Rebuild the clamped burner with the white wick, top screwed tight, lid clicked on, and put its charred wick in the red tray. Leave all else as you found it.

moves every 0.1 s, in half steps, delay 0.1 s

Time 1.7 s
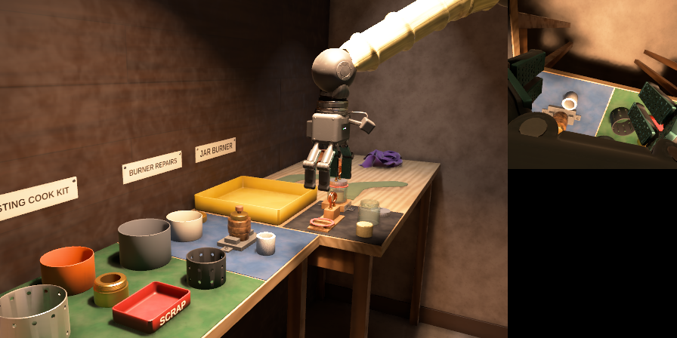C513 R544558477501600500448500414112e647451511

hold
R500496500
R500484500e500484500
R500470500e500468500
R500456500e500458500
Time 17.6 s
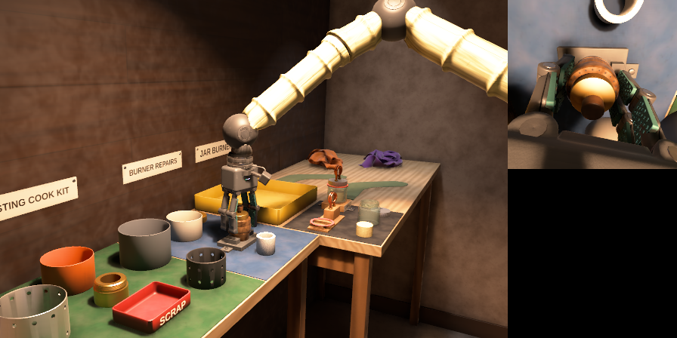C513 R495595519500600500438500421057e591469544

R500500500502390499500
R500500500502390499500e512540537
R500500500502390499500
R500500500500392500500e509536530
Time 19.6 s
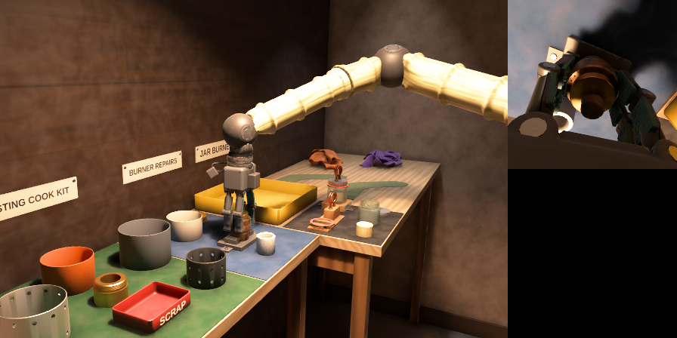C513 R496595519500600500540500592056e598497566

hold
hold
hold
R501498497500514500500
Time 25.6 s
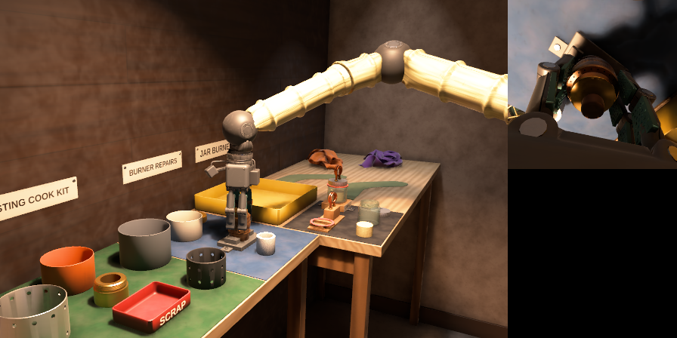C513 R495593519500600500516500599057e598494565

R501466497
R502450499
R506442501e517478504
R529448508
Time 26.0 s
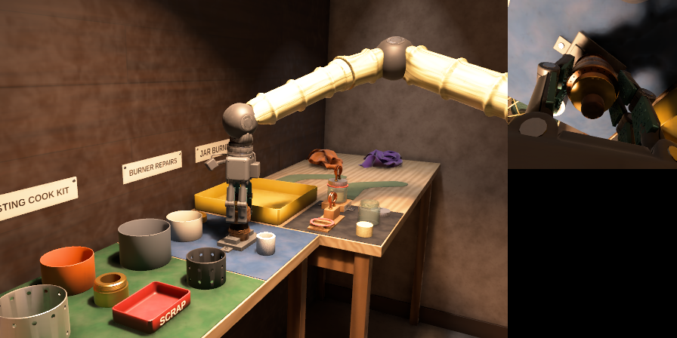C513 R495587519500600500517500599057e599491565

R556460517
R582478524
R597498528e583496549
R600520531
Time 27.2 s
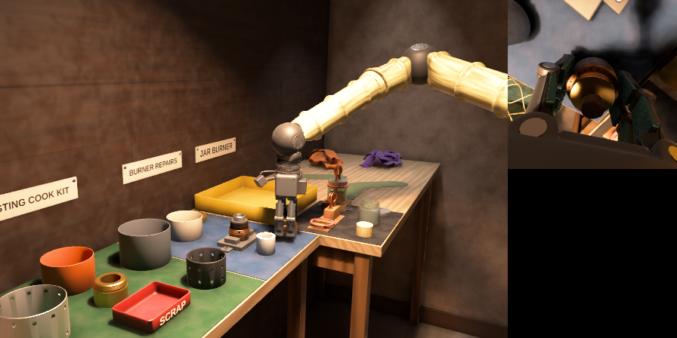C513 R526602528500600500517500599057e622496580

hold
hold
hold
hold
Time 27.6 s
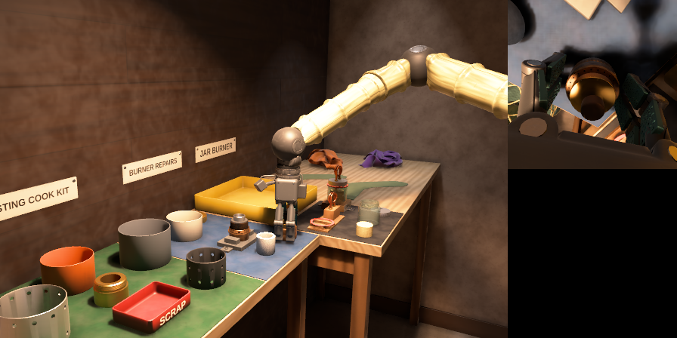C513 R526604528500600500517500599076e622497580

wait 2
R500478500
R500454500
R501426497e522470500
R498412497e521468499
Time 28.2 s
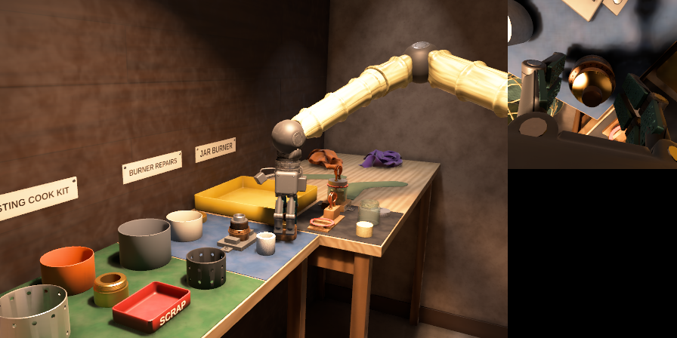C513 R526598528500600500517500599076e623494580

R478412492500500500500e502466489
R453428485500500500494e473470477
R426460476e440484465
R407490469500500500492e418498457
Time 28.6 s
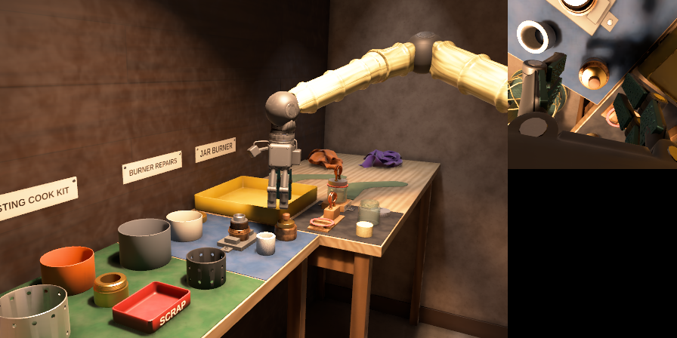C513 R519581526500600500517500599071e623487578

R404506469e413508453
R412506471e421510455
R434504478e442510466
R454502487
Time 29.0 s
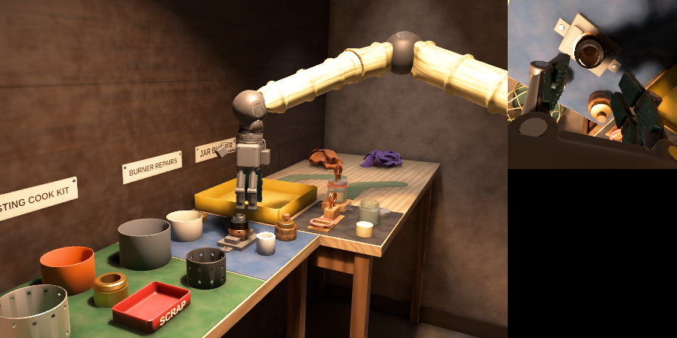C513 R500581520501600500517500599067e606488568

R477504493
hold
hold
R500498500
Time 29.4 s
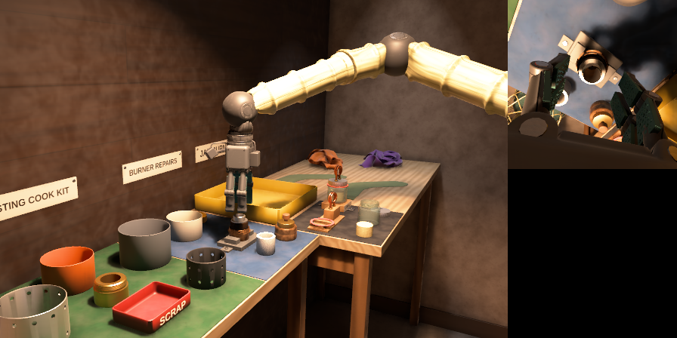C513 R495582519500600500517500599067e601489565

R499502498500500500497
R499514498
R500528500
R500538500
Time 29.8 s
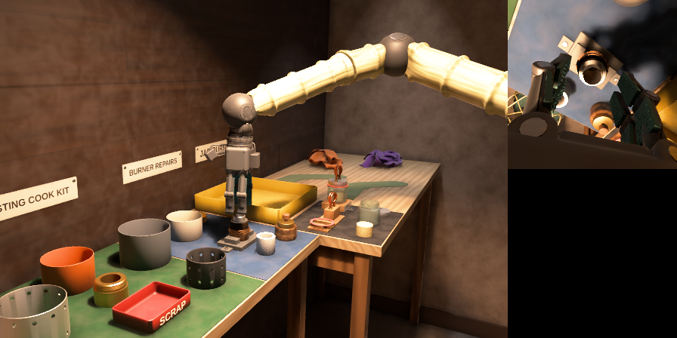C513 R495584519500600500517500599064e600490565

R502542499
R502538499e492522503
R500530500e495520503
R500516500e496510500
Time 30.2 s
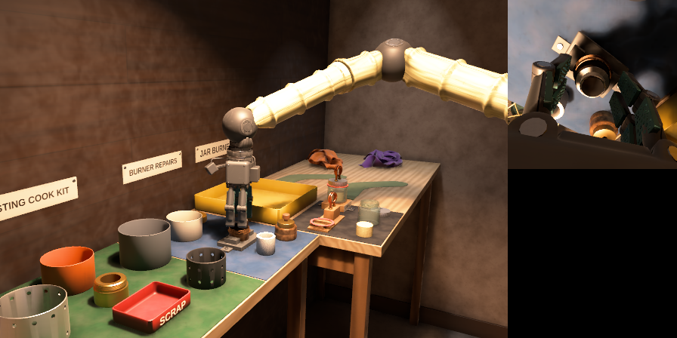C513 R495592519500600500517500599064e598493565

Re501502502
hold
R499498498500500500478
R500500500
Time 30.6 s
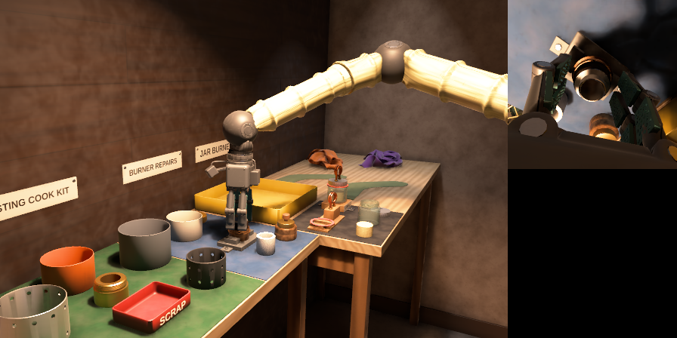C513 R495593519500600500517500599064e598495565

hold
hold
hold
hold
R499480498
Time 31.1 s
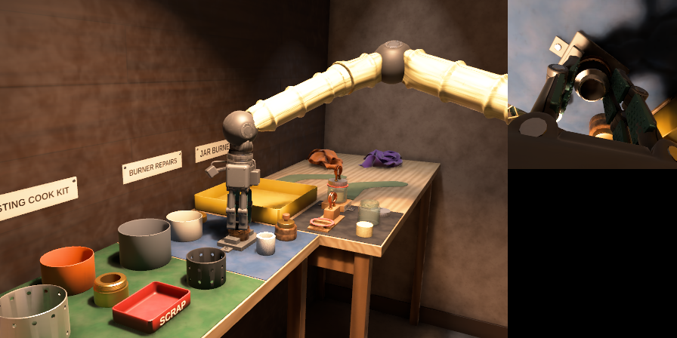C513 R495593519500600500517500599044e598495565

R499460498
R501444497
R500438496e511476498
R491440475e497478488
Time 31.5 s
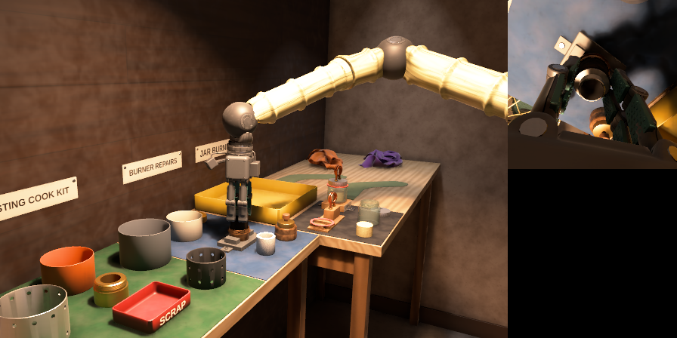C513 R495586519500600500517500599044e600491565

R480452451e478478474
R470472427e458486460
R464490411e444494450
R463500405e441498445
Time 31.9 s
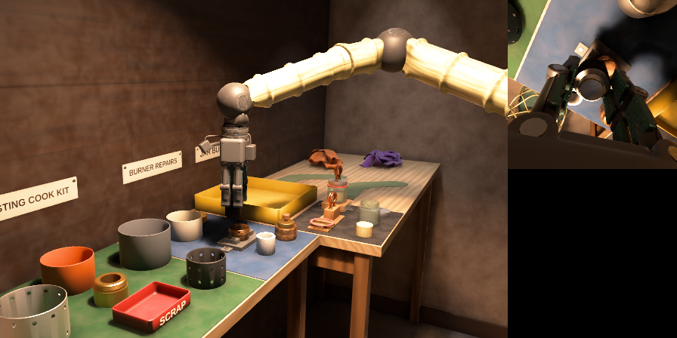C513 R492576509500600500517500599044e596486560

R461500406e441498441
R462500408e445498440
R464500407e447500439
R463500405e448504438
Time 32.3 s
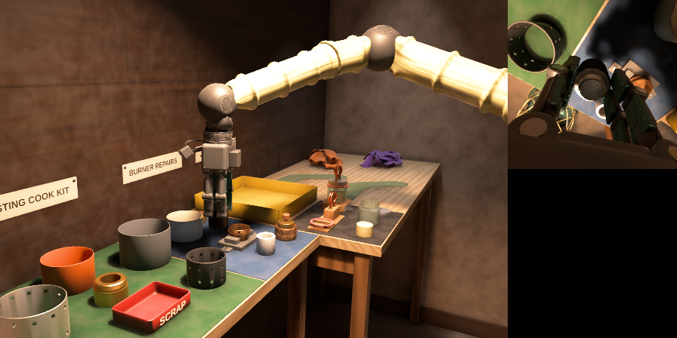C513 R483576489501600500517500599044e583486547

R463500405e449506435
R464500407e451506434
R464498407e453506430
R464498407e454508428
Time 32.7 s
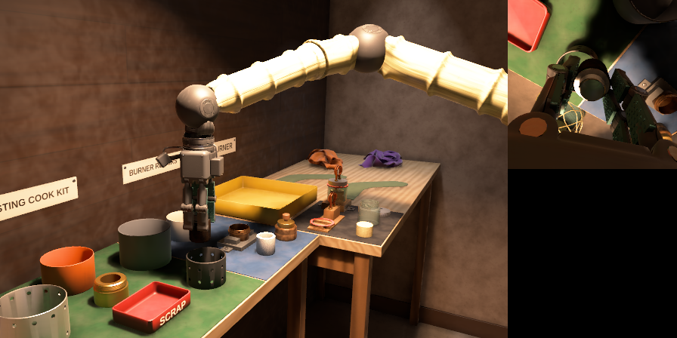C513 R475576469501600500517500599044e572487533

R464500407e455512427
R462500408e459512424
R464502407e459516422
R467506415e464518426
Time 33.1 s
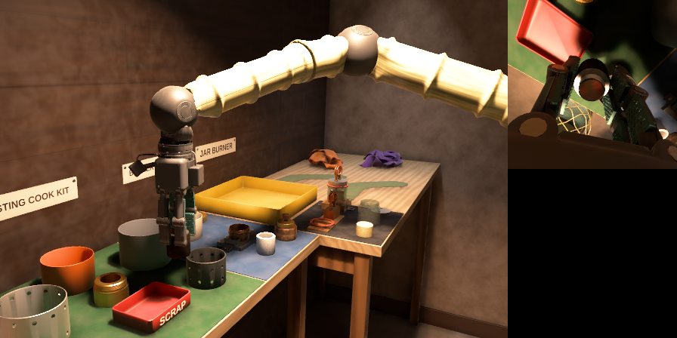C513 R467576449501600500517500599044e562490517

R472514427e471520436
R483524454
R491530479
R498520497
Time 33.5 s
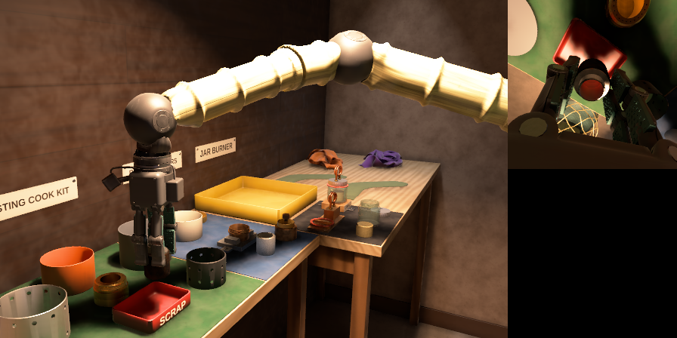C513 R461579434501600500517500599044e555494503

R500506500
hold
hold
hold
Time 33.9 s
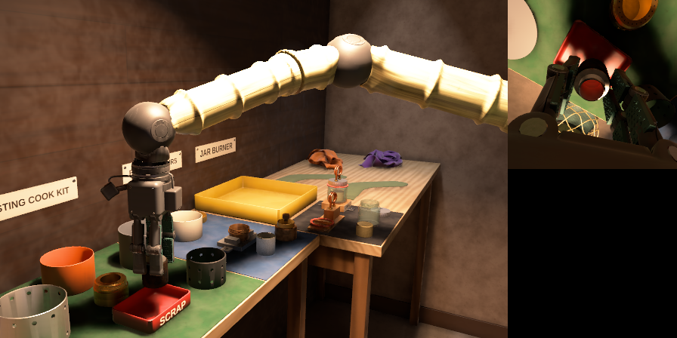C513 R461582433500600500517500599044e555495502

R501520502
R500540500
R500554500
R500552500e492532503
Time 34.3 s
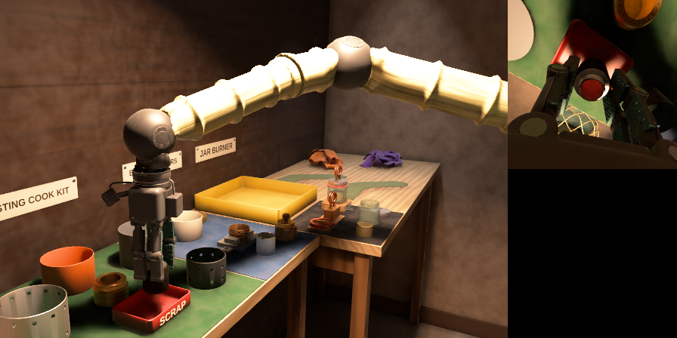C513 R461586433500600500517500599044e554497502

R500542500
R500528500500500500511
R500516500
hold
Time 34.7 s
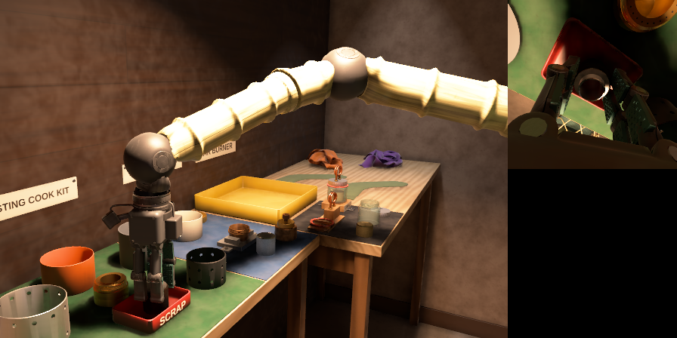C513 R461595433500600500517500599048e553502502

hold
hold
hold
R502488499
R502478499
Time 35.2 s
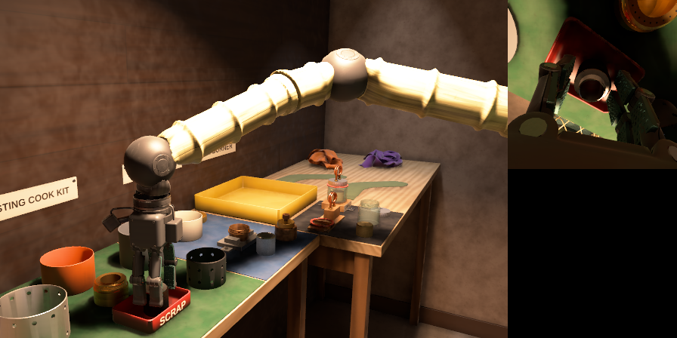C513 R461596433500600500517500599055e553503502

R500476500
R500482500
R500490500
hold
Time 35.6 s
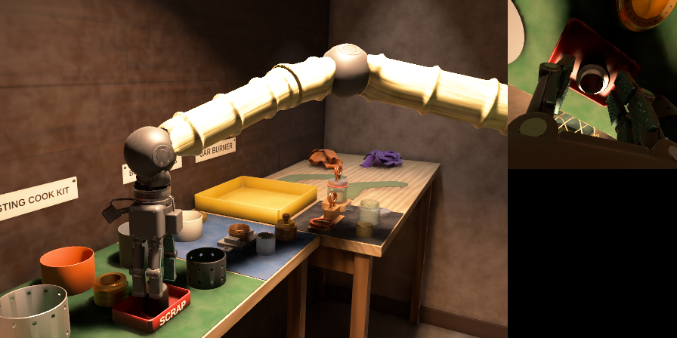C513 R461592433500600500517500599055e553500502

hold
R500498500500500500467
hold
hold
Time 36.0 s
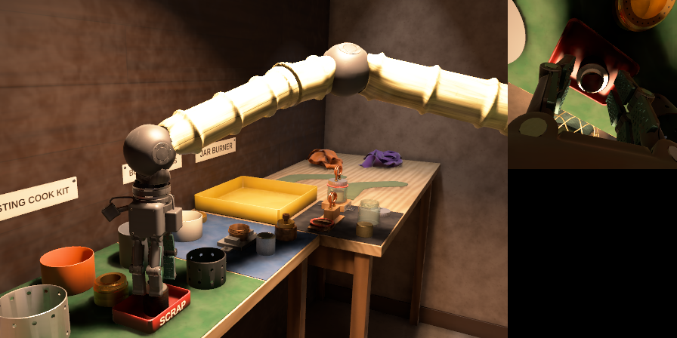C513 R461591433500600500517500599048e553500502

hold
hold
hold
R500500500500500500493
R500500500500500500504
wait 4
R500486500
R500470500
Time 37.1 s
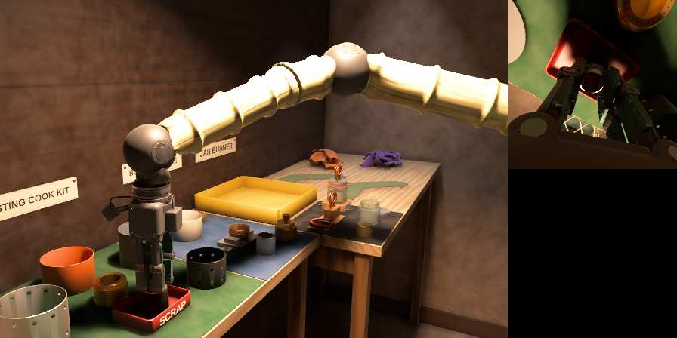C513 R461591433500600500517500599027e553499502

R502452499e507478503
R502444499e508478505
R500442500
R502444503
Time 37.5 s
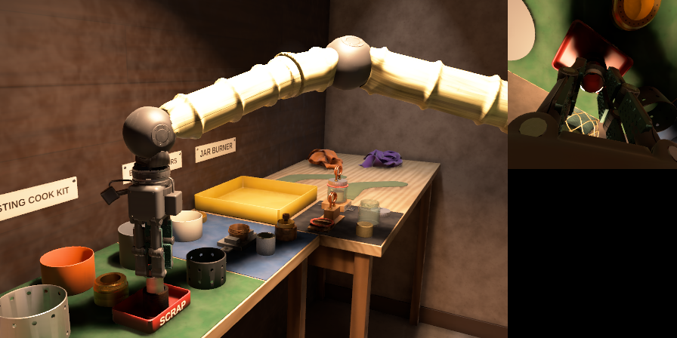C513 R461582433500600500517500599027e555496502

R517446520
R536454541
R553472564e540470577
R561492577e546478590
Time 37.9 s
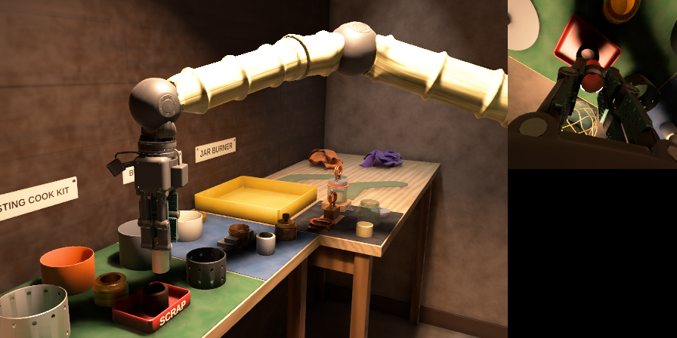C513 R466570439500600500517500599027e561486512

R564502580e550480589
R565502579e552482585
R566504581e556484583
R566502584e558484579
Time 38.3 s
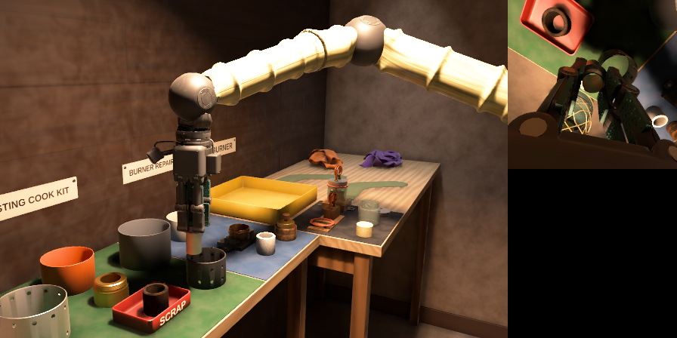C513 R478571454499600500517500599027e569483526

R565502582e561486577
R565502579e564490573
R566502581e567490571
R566502581e569494570
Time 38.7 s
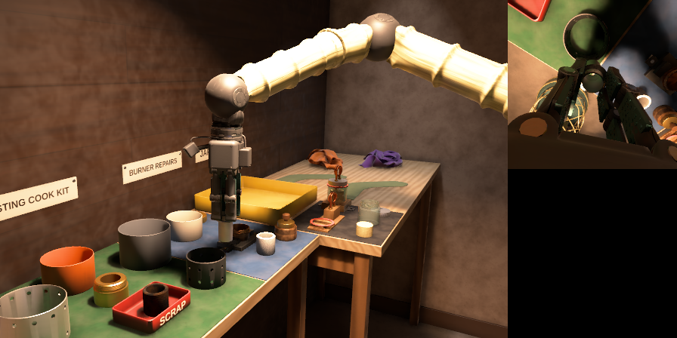C513 R492571472499600500517500599027e583480543

R566500581e569496567
R563502580e572498563
R560502575e571500559
R556502569e566502551
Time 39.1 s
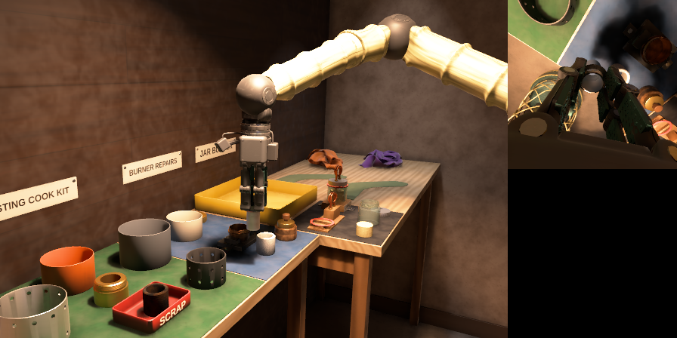C513 R506571489500600500517500599027e598478558

R543500553e553502538
R530500535
R514500517
hold
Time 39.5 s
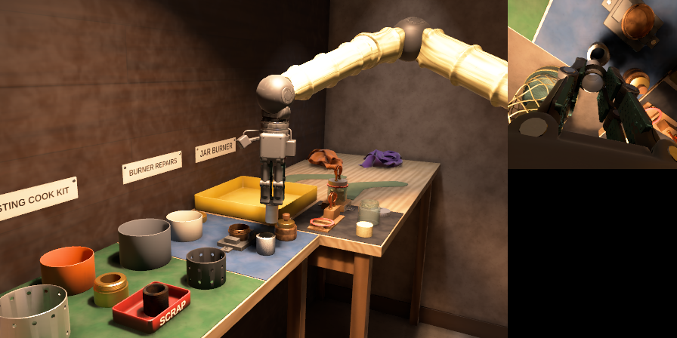C513 R516572501500600500517500599027e610479567

R500500500
hold
R498500501
R489510502
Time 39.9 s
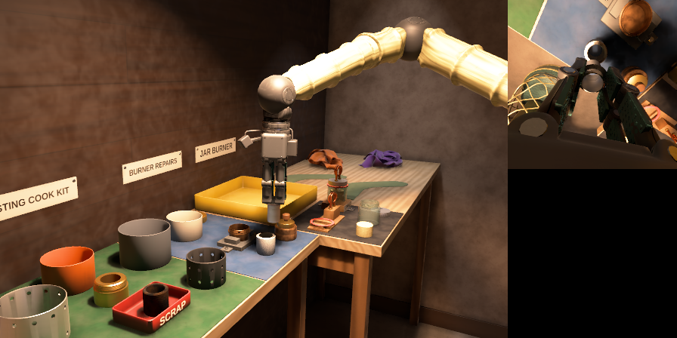C513 R517572502500600500517500599027e611479567

R481520503
R478528502501500502500
R481530503
R491528501
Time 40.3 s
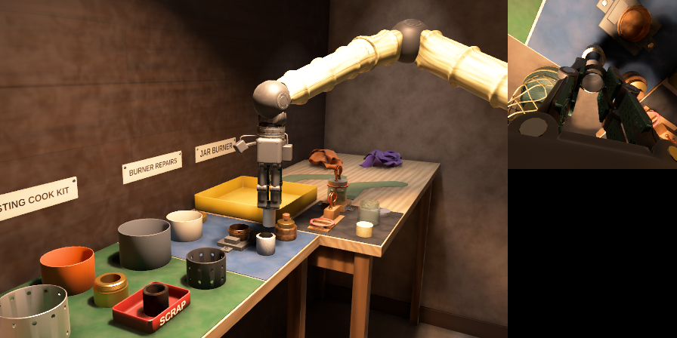C513 R513576503500600500517500599027e608481566

R498528501e493518504
R500528500
R500530500
R501536497
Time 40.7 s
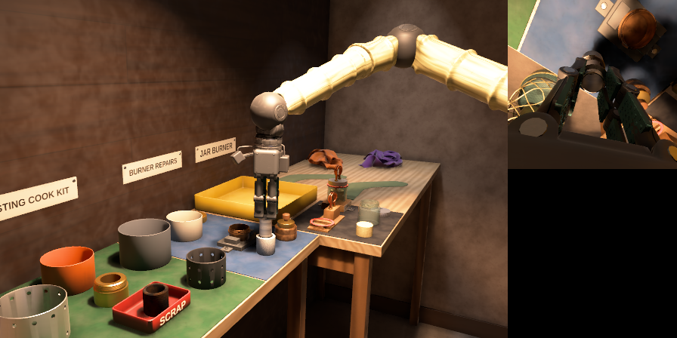C513 R512582503500600500517500599027e606484567

R501542497
R500540500e489522502
R500532500e493520504
R500516500
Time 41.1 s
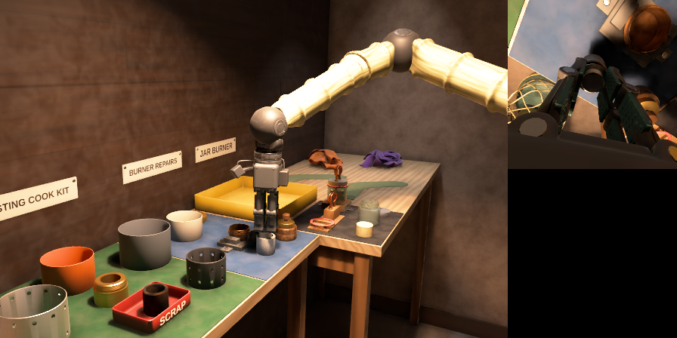C513 R512590503500600500517500599027e603488566

hold
hold
R500500500500500500534
hold
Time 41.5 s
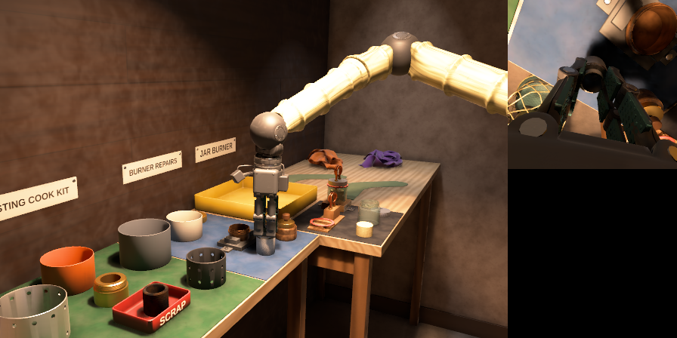C513 R512592503499600500517500599027e603489567

hold
hold
hold
hold
R500506500
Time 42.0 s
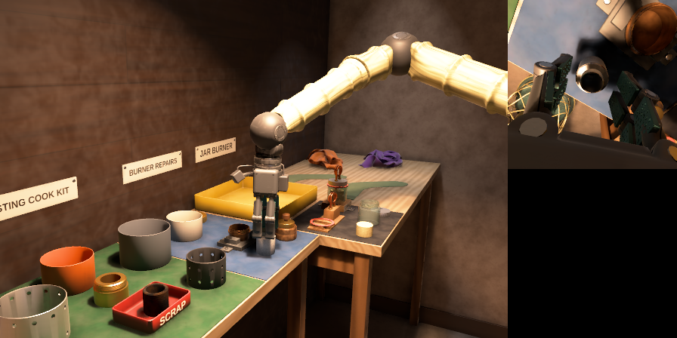C513 R512592503499600500517500599061e603489567

R500514500
R502520499
R500520500
R499514498
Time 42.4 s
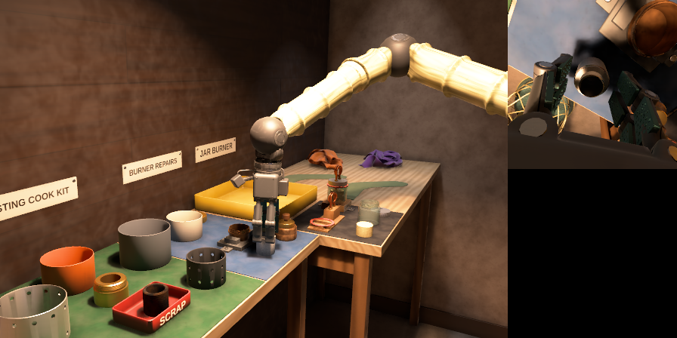C513 R512596503500600500517500599061e602490567

R499506498
hold
R502500499500500500480
hold
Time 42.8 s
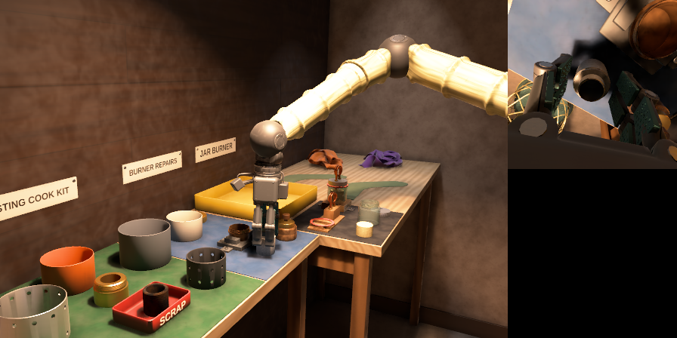C513 R512597503500600500517500599061e602491567

hold
hold
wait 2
R498476501
R495452503e513482501
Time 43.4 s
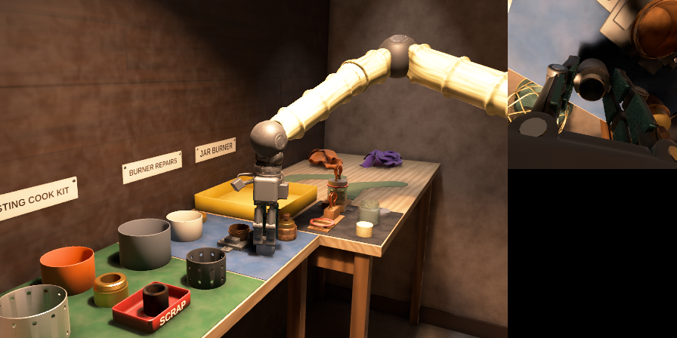C513 R512597503500600500517500599044e602491567

R480432517e513480501
R462434536e506486498
R442456554e495498496
R435484561e484514494
